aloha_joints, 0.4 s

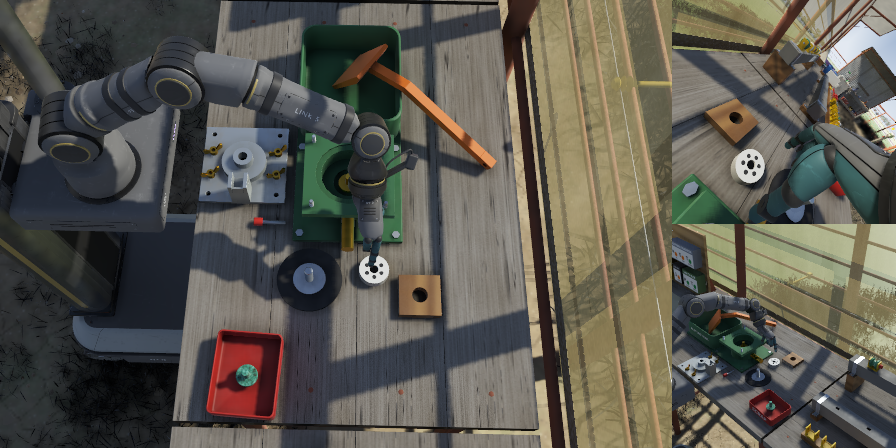R joints -6 49 -16 67 -28 65 97, 584 -142 107, -1 0 -100, 0 -100 0, 55, tips 12 -7 104, 13 86 105, 5 36 62. Torso joints 523. Base. Camera 531 -585 1224, -1 39 -92, 100 2 0
[-0.097, 0.855, -0.284, 1.164, -0.481, 1.131, 1.685, 0.69, 0.012, -0.007, 0.104, 0.013, 0.086, 0.105, 0.005, 0.036, 0.062, 0.523, 0.000, 0.000, 0.000]

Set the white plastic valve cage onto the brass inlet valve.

[-0.042, 0.988, -0.289, 1.107, -0.474, 1.039, 1.693, 0.68, 0.013, -0.006, 0.104, 0.013, 0.086, 0.105, 0.005, 0.036, 0.062, 0.523, 0.000, 0.000, 0.000]
